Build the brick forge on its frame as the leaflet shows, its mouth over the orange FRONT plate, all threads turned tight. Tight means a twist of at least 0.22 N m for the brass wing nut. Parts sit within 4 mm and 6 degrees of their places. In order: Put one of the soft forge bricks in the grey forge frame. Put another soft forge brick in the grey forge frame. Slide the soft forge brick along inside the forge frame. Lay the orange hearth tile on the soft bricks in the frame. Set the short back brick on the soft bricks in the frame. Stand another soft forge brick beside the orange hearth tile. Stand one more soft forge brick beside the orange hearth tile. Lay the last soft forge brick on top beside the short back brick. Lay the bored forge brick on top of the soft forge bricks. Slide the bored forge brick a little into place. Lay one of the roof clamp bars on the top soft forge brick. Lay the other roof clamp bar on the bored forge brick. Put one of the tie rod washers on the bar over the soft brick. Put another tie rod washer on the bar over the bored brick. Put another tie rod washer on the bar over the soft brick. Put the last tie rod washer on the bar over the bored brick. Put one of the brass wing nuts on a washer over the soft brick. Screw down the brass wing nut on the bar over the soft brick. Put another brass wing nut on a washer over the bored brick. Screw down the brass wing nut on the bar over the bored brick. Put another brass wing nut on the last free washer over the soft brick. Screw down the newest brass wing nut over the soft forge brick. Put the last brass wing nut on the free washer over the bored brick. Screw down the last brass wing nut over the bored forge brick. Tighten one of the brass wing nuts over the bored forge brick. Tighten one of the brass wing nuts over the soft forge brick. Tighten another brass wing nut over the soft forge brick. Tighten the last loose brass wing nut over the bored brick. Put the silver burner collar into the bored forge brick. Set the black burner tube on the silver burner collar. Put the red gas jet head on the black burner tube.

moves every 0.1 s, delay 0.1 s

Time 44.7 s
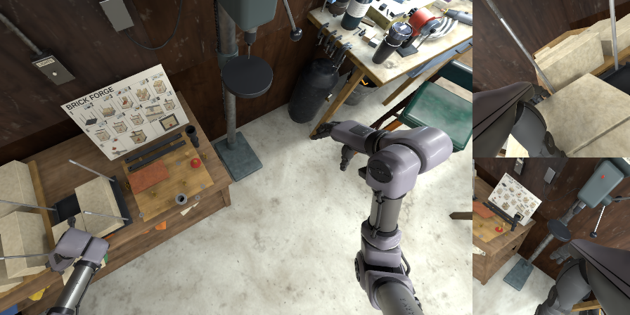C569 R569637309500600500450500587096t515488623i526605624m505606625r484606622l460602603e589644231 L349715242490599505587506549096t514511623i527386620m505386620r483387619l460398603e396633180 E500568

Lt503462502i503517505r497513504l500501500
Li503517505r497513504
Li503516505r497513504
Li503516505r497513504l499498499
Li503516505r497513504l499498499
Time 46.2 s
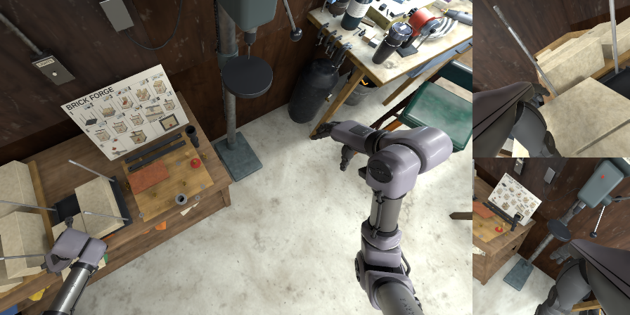C569 R569637309500600500450500587096t515488623i526605624m505606625r484606622l460602603e589644231 L350710241489599506587507549096t515519619i527381615m505380616r483381615l460396602e393630178 E500568

L534486465497504495500t500490505i499511508m500511508l502509505
L537495462497504495500t500496501i499509505m500509505r501510503l502508504
L538504462497503495500t500501500i499508504m500508503r501509501
L535511464497503495500t500498501i499510503m500510502r501510500l500502501
L526522474498503496500t500494502i499511501m500511501r501510500l500501501
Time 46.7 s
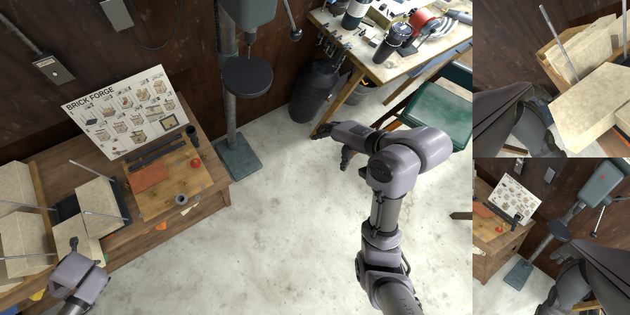C569 R569637309500600500450500587096t515488623i526605624m505606625r484606622l460602603e589644231 L367703223496600502590503544096t515513622i526394624m505392624r484397622l462407608e392618161 E500568

L512535487t500490502i499510500m500510500r500505500
L502535500t500490501i500503499m500505500r500504500
L496522508i500503500m500505500
L493510511t500495500r500501500
L492502514t500494501i500506501
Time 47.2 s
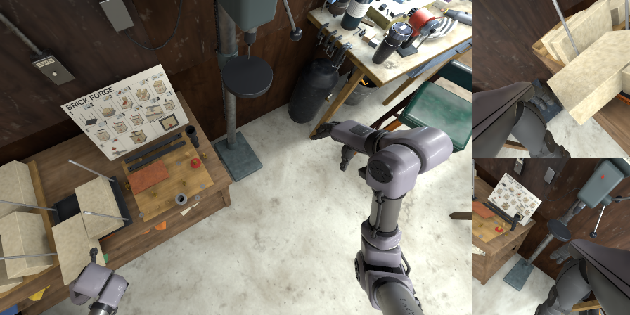C569 R570637309500600500450500587096t515488623i526605624m505606625r484606622l460602603e589644231 L374718218500600500591500541082t515502624i525406625m505405625r485407622l462408608e407628158 E500568

L490500517t501480501i499511501m500506500
L488499521t500498500i500501500m500501500
L486499525t500504499i500496499m500499500
L486499527i501492499
L485499527
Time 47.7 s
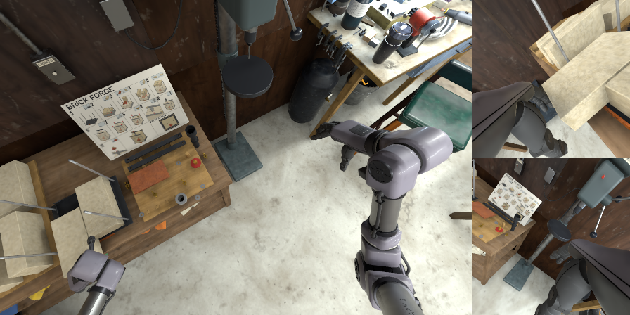C569 R570637309500600500450500587096t515488623i526605624m505606625r484606622l460602603e589644231 L368719227500600500591500542069t515494625i524412626m505409625r485407622l462408608e404632166 E500568

L486499525i500496500
L486499523
L487499523
L490499519
L493499512i500501500
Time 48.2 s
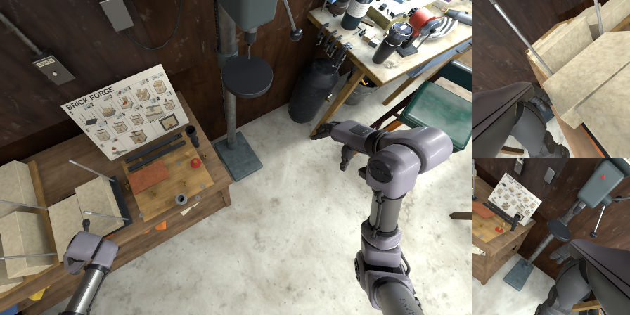C569 R569637309500600500450500587096t515488623i526605624m505606625r484606622l460602603e589644231 L361718240500600500591500542077t515499624i525406625m505408625r485407622l462408608e401636178 E500568

L495500507
L496500507
L497499506
Li500501499
L500500501
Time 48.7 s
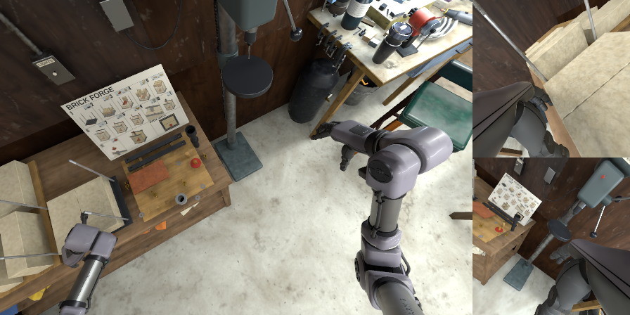C569 R569637309500600500450500587096t515488623i526605624m505606625r484606622l460602603e589644231 L358718245500600500591500542076t515499624i525407625m505408625r485407622l462408608e401637182 E500568

hold
L502499497i500499500
L505497491
L506497489i500500501
L504499493
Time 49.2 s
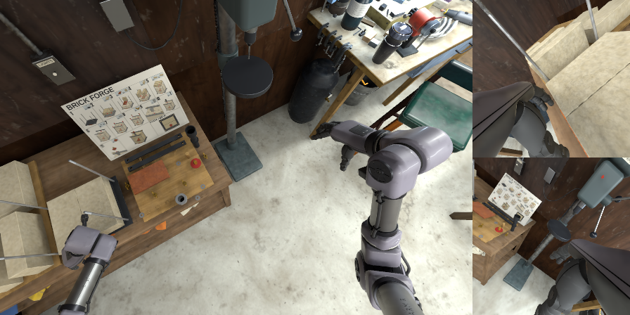C569 R569637309500600500450500587096t515488623i526605624m505606625r484606622l460602603e589644231 L359718243500600500591500541076t515499624i525407625m505408625r485407622l462408608e401637180 E500568

hold
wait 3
L500501499
L501501499
hold
hold
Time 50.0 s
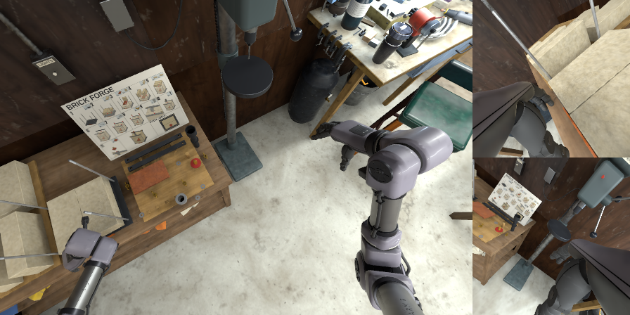C569 R569637309500600500450500587096t515488623i526605624m505606625r484606622l460602603e589644231 L360718241500600500591500541076t515499624i525408626m505408625r485407622l462408608e401636179 E500568

hold
R506493502500503500500 L506491489
R514490505500507500500 L512482477
R524508508500512500500 L518477471500503500500
R530530511500516500500 L523474473500507499500
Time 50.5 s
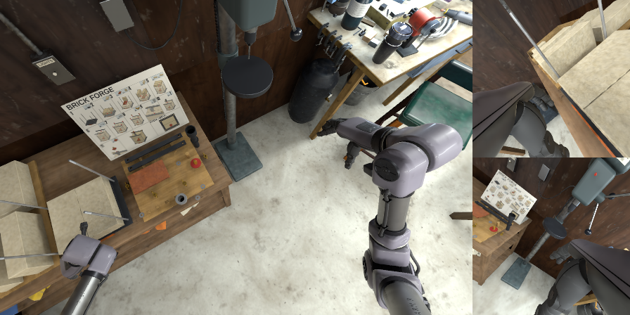C569 R574635310500600500457500590096t515488623i526605624m505606625r484606622l460602603e593642231 L364713235499600500591501541076t515499624i525408626m505408625r485407622l462408608e399632173 E500568

R531542510500517500500 L524476487500512499500
R527546509500515500500 L523480505500516500500
R521550507501511499500 L523483513500518500500
R513552504501507499500 L522485513500519500500
R506554502 L521485514500519500500
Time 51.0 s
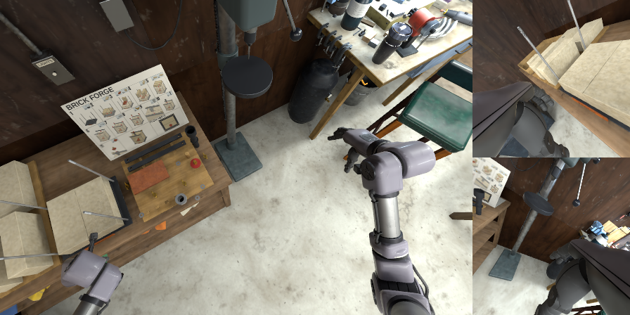C569 R588659315500600500481500598096t515488623i526605624m505606625r484606622l460602603e596644219 L377701233500600500599500515076t515499624i525408626m505408625r485407622l462408608e400624160 E500568

R503552501 L522485515500518500500
R500544499 L522484514500518500500
R499533499 L522484513500518499500
R500518499 L522484514500519499500
R500506500 L522484515500519500500
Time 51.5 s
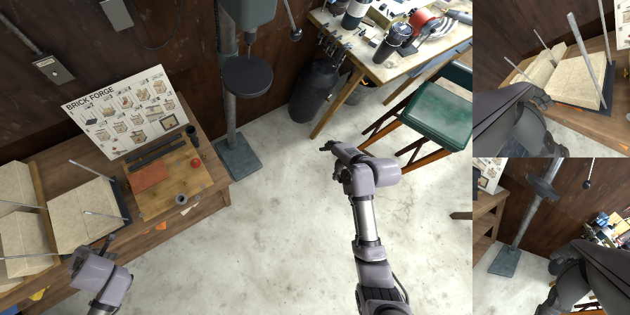C569 R589681315500600500483500599096t515488623i526605624m505606625r484606622l460602603e588648213 L389692241500600500598500480076t515499624i525408626m505408625r485407622l462408608e408626156 E500568

L522485515501518500500
L521484516501518499500
L520484516500519499500
L519485517500518500500
L519485518500518500500
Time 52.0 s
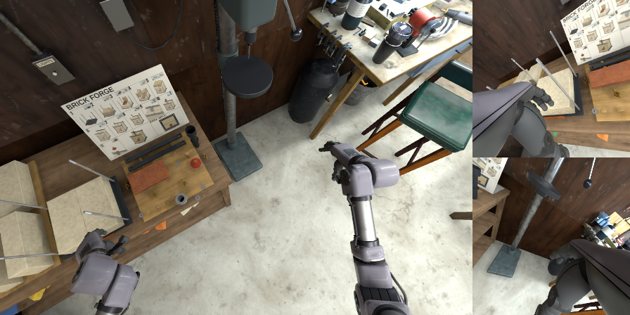C569 R589682315500600500483500599096t515488623i526605624m505606625r484606622l460602603e587648213 L400683249500600500584500446076t515499624i525408626m505408625r485407622l462408608e416629154 E500568

L518484519500518499500
L517484519501518499500
L517484521501518500500
L517484522500518500500
L516484522500519500500
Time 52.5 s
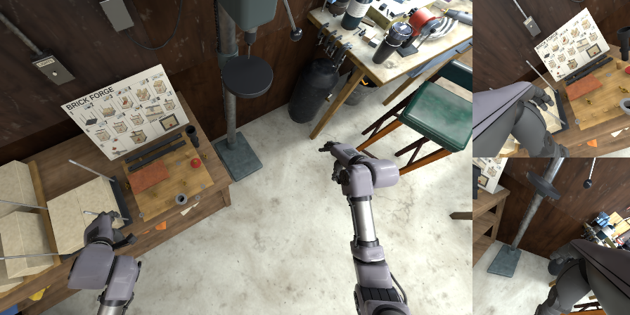C569 R589682315500600500483500599096t515488623i526605624m505606625r484606622l460602603e587648213 L410674260500600500562501421076t515499624i525408626m505408625r485407622l462408608e422635158 E500568

L515483523500519500500
L515484524500518499500
L515484526500518499500
L513484526500518500500
L513483527500518500500
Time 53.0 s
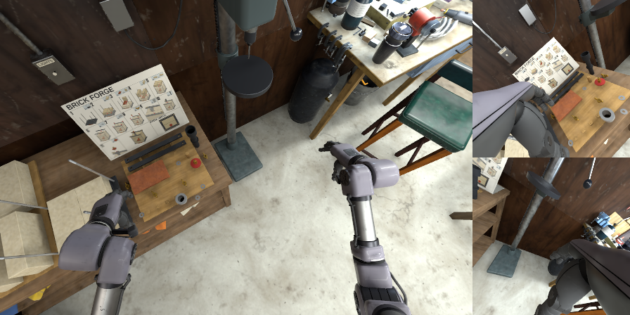C569 R589682315500600500483500599096t515488623i526605624m505606625r484606622l460602603e587648213 L419666273500600500530500405076t515499624i525408626m505408625r485407622l462408608e422642171 E500568

L512483527500519499500
L512484527500518499500
L511484528500518500500
L513484529500518500500
L512484528500518500500
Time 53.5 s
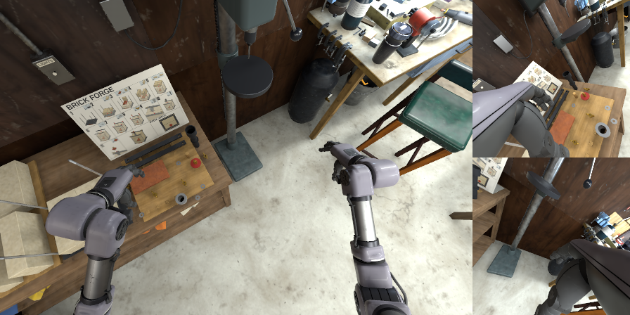C569 R589682315500600500483500599096t515488623i526605624m505606625r484606622l460602603e587648213 L425658287500600500498500400076t515499624i525408626m505408625r485407622l462408608e416647191 E500568

L512484528500518499500
L511484528500518499500
L512484528500518500500
L512485527500518500500
L510487522500515499500
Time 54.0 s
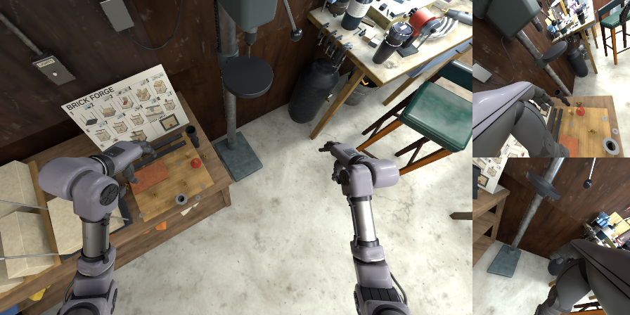C569 R589682315500600500483500599096t515488623i526605624m505606625r484606622l460602603e587648213 L432648304500600500461500408076t515499624i525408626m505408625r485407622l462408608e415648215 E500568

L506490516501510499500
L504495508501505500500
L501499502500501500500
hold
hold
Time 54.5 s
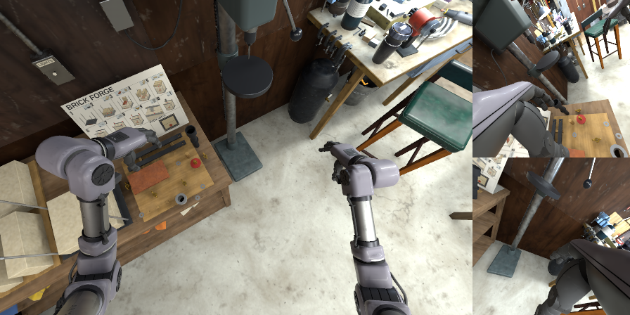C569 R589682315500600500483500599096t515488623i526605624m505606625r484606622l460602603e587648213 L435645309500600500449500414076t515499624i525408626m505408625r485407622l462408608e416647227 E500568

hold
B500505504
B499513511
B498522519
B497530527
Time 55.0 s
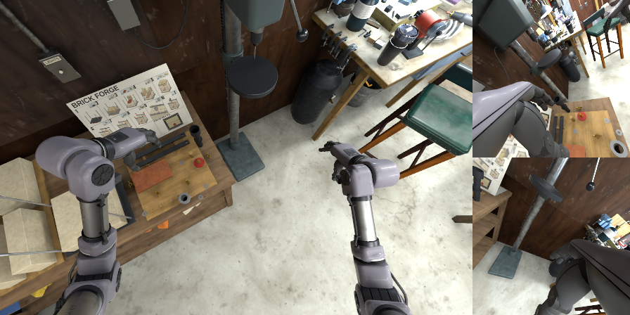C568 R583681317500600500480500598096t515488623i526605624m505606625r484606622l460602603e586648214 L429644307500600500452500412076t515499624i525408626m505408625r485407622l462408608e414646225 E500568

B496538534
B495546540
B494552545
L500500500 B493557550
B492562555
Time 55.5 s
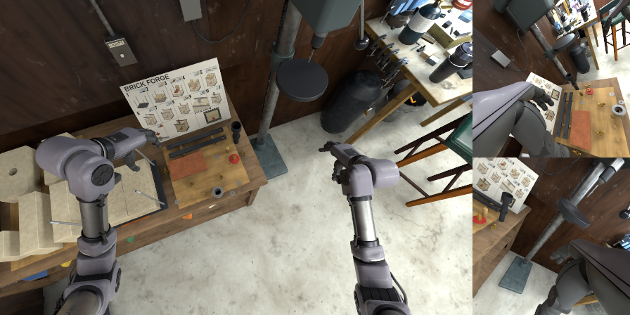C568 R581679316500600500481500598096t515488623i526605624m505606625r484606622l460602603e584646212 L427642308500600500451500413076t515499624i525408626m505408625r485407622l462408608e413644227 E500568

B492564557
B491567559
B491568559
B491568560
B492565558
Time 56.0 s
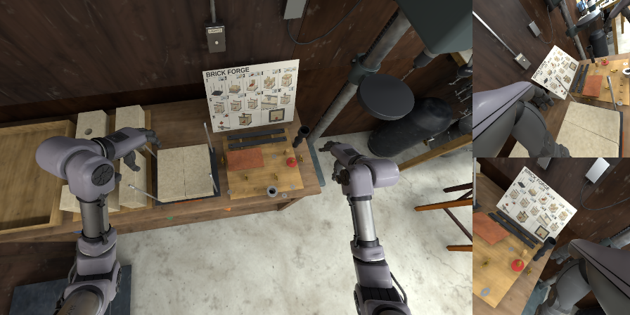C568 R574680316500600500479500598096t515488623i526605624m505606625r484606622l460602603e581647212 L421643304500600500453500412076t515499624i525408626m505408625r485407622l462408608e410645223 E500568

B492564557
B493560553
B493555549
B494548543
B495542537
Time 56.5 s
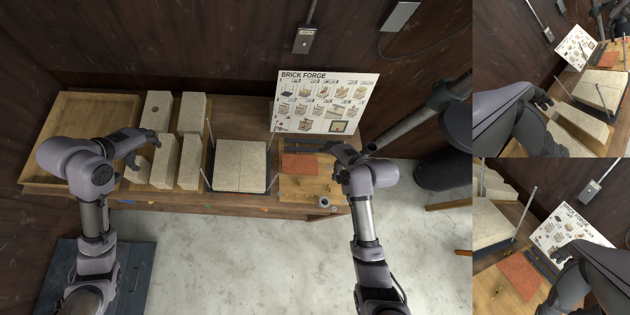C568 R583681322500600500481500598096t515488623i526605624m505606625r484606622l460602603e587648218 L430644312500600500451500413076t515499624i525408626m505408625r485407622l462408608e416646231 E500568

B497534530
B498527523
B499518516
B499509508
hold
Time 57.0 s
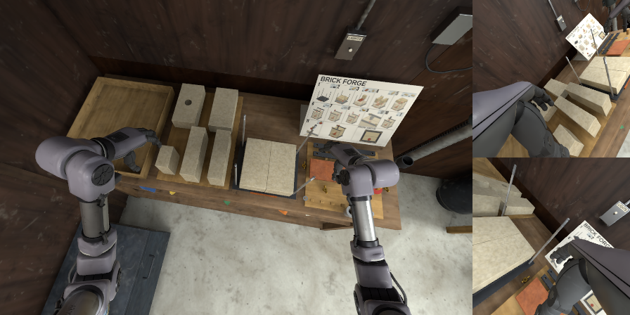C568 R584682315500600500482500598096t515488623i526605624m505606625r484606622l460602603e584649212 L430645309500600500450500413076t515499624i525408626m505408625r485407622l462408608e413647226 E500568

hold
hold
hold
R501502500500501500500
R508509503500504500500
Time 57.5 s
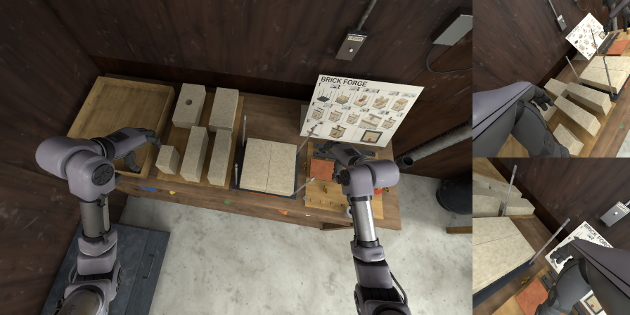C568 R589678315500600500481500598096t515488623i526605624m505606625r484606622l460602603e589644212 L435641306500600500451500413076t515499624i525408626m505408625r485407622l462408608e418643223 E500568

R516518505500508500500
R524526508500512500500
R528532509500515500500
R529534510500515500500
R528537509500515499500
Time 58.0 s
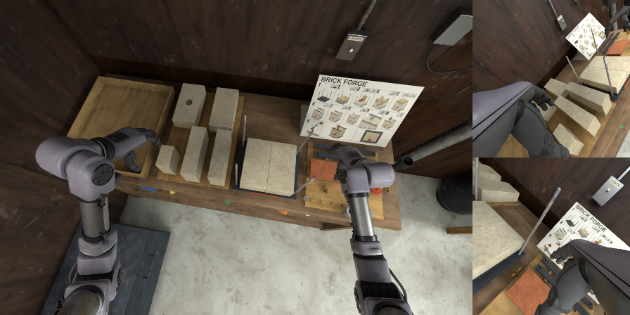C568 R600690319499600500501500600096t515488623i526605624m505606625r484606622l460602603e589644214 L435641306500600500451500413076t515499624i525408626m505408625r485407622l462408608e418643223 E500568

R522539507501512499500
R512539504501507499500
R506533502
R501523501
R500515500
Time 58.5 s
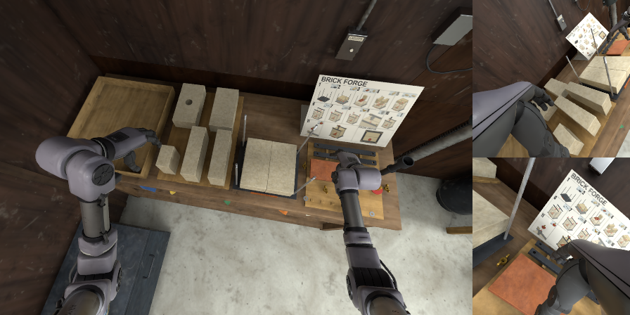C568 R608710322500600500516500599096t515488623i526605624m505606625r484606622l460602603e586644221 L435641306500600500451500413076t515499624i525408626m505408625r485407622l462408608e418643223 E500568

R500507499
R500502500
R500501500
hold
hold
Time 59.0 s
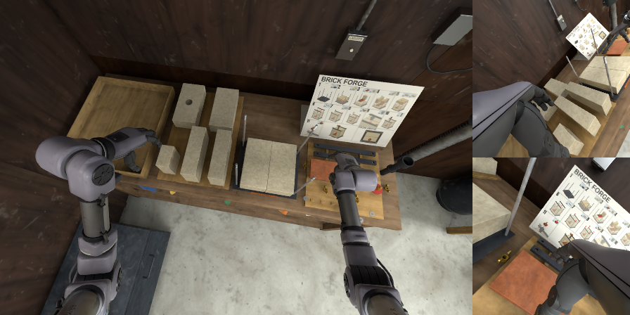C568 R608713322500600500516500599096t515488623i526605624m505606625r484606622l460602603e585645222 L435641306500600500451500413076t515499624i525408626m505408625r485407622l462408608e418643223 E500568

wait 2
R500511500
R501521501
R500523501
R500519501
R499512500
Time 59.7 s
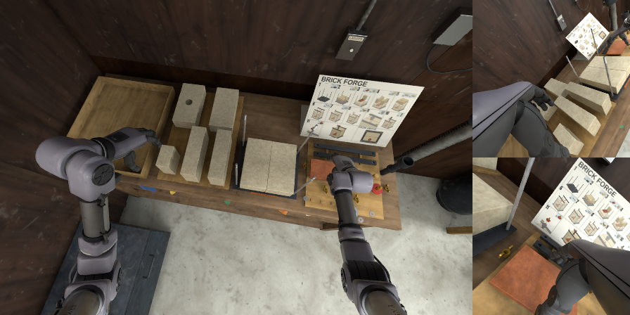C568 R609720322500600500516500599096t515488623i526605624m505606625r484606622l460602603e583644225 L435641306500600500451500413076t515499624i525408626m505408625r485407622l462408608e418643223 E500568

hold
hold
Rt500502501i500498501m500498500r500498500l500499501
Rt500505501i500495501m500495500r500495500l501497502
Rt500504501m500495500
Rt500504501i500501500m500495500r500495500
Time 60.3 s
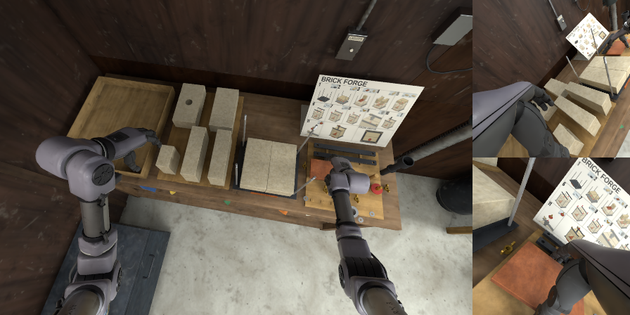C568 R608723322500600500516500599096t515490624i526604625m505604625r484604622l461601604e582644226 L435641306500600500451500413076t515499624i525408626m505408625r485407622l462408608e418643223 E500568

Rt500502500m500495500r500495500l501496502
Rt500507501i500494501m500499500r500499500l501496502
Rt500519503i499487503m500496501r500498501
Rt500530503i499483503m500493501r500496501
Rt500533502i499484503m500491501
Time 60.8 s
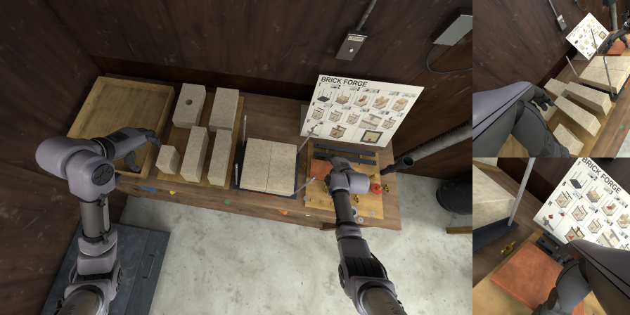C568 R608723322500600500516500599093t515493624i526601625m505601625r484601622l462595607e582644227 L435641306500600500451500413076t515499624i525408626m505408625r485407622l462408608e418643223 E500568

Ri499483502
hold
Rt501532501
hold
R501497500
R501484500
R501468501
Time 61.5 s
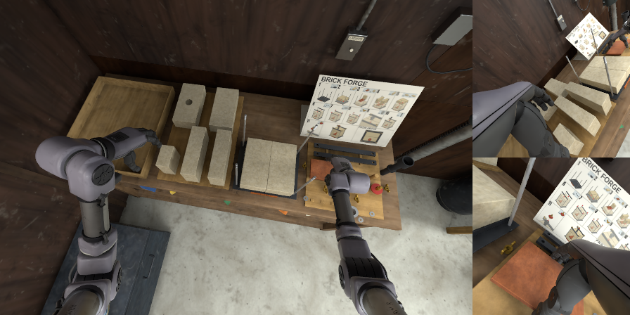C568 R608722321500600499516500599091t515495625i525601625m505601626r484601622l462595607e582644226 L435641306500600500451500413076t515499624i525408626m505408625r485407622l462408608e418643223 E500568

R501453502
R500444501
R500443501
R500443501
R500443501
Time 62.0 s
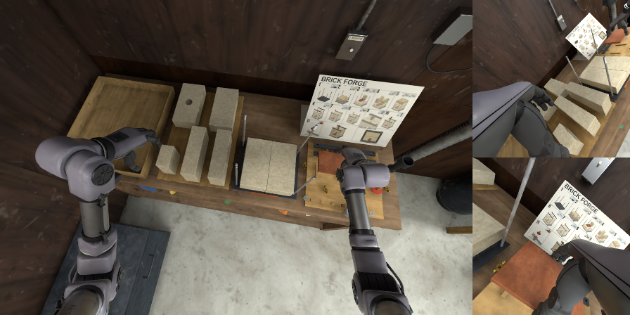C568 R608695322501600500516500599091t515495625i525601625m505601626r484601622l462595607e589644218 L435641306500600500451500413076t515499624i525408626m505408625r485407622l462408608e418642223 E500568

R500442501
R499443501500499501500
R497444501500498501500
R491445501500494500500t502530501i499483503m500490500r500494501
R484446501500490500500
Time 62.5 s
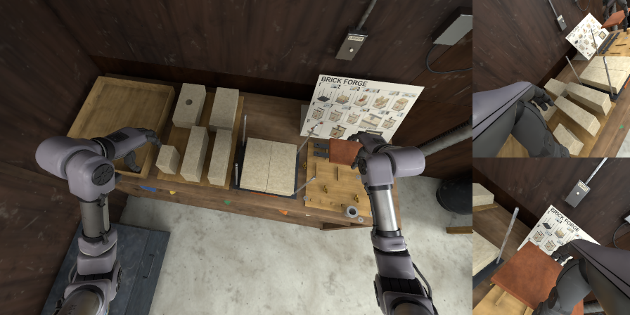C568 R607665321500600501513499599091t515495625i525601625m505601626r484601622l462595607e600639218 L435641306500600500451500413076t515499624i525408626m505408625r485407622l462408608e418643223 E500568

R478456500499486500500
R473467499499482500500
R470479499500481501500
R470490500500481501500
R469495500500481501500
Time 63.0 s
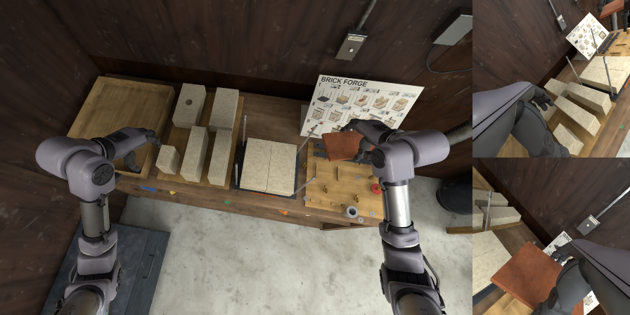C568 R594648321500600500483500599091t515495625i525601625m505601625r484601622l462595607e602636224 L435641306500600500451500413076t515499624i525408626m505408625r485407622l462408608e418643223 E500568

R470496499500481500500
R470497499500481500500
R470497499500481500500
R470498499500481500500
R471497499500481501500
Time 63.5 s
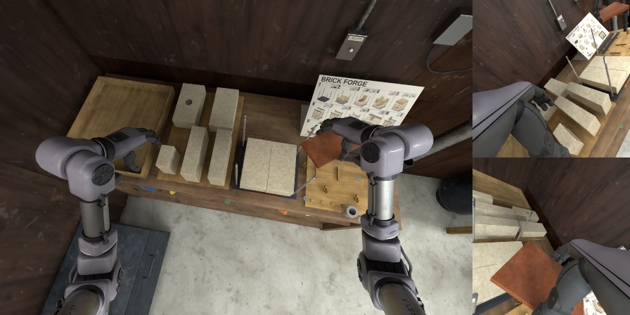C568 R577647320501600501449500586091t515495625i525601625m505601625r484601622l462595607e592640230 L435641306500600500451500413076t515499624i525408626m505408625r485407622l462408608e419643223 E500568

R471497499500481501500
R470497499500481500500
R469498499500482500500
R470498499500482500500
R471498499499481500500
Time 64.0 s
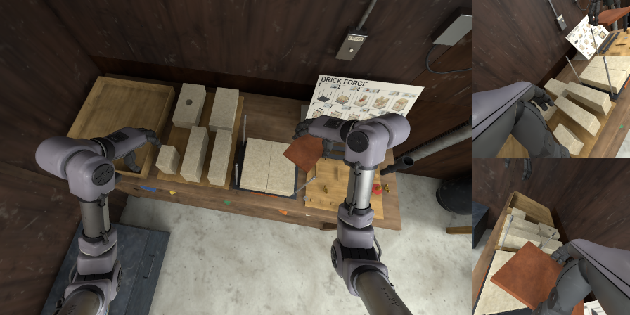C568 R560646319500600501422500562091t515495625i525601625m505601625r484601622l462595607e578642238 L435641306500600500451500413076t515499624i525408626m505408625r485407622l462408608e419643223 E500568

R471498499499481500500
R470502499500481500500
R470510499500482500500
R471523499500482500500
R475536499500484500500
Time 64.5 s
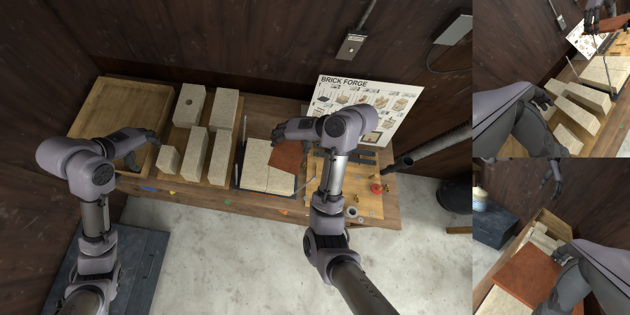C568 R544650318500600500405500531091t515495625i525601625m505601625r484601622l462595607e560641245 L435641306500600500451500413076t515499624i525408626m505408625r485407622l462408608e419643223 E500568

R483546499500489500500
R490552499500494500500
R496552500
R499553500501499500500
R501553500
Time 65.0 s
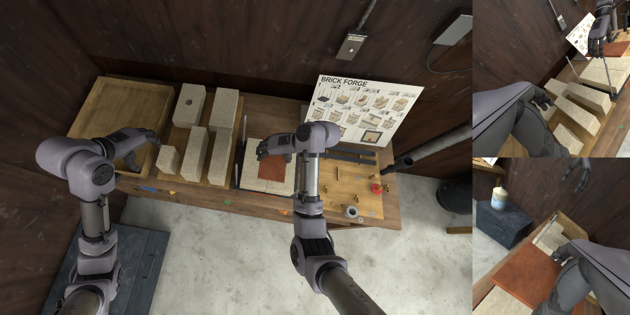C568 R537677317500600500401500516091t515495625i525601625m505601625r484601622l462595607e552642240 L435641306500600500451500413076t515499624i525408626m505408625r485407622l462408608e418643223 E500568

R501551500
R501544500
R501534501i500484503r499495501
R502520501i500484503r499495501
R501508501i500483503r499495501
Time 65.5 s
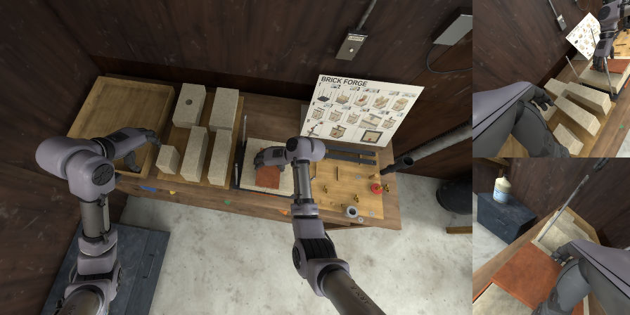C568 R537701317500600500401500515091t515495625i525601625m505601625r484601622l462595607e553643238 L435641306500600500451500413076t515499624i525408626m505408625r485407622l462408608e418643223 E500568

R500502501i500483503r499495501
Ri500483502r499495501
Ri500483502r499495501
Ri500484502r499495501
R500499500i500484503r499495501
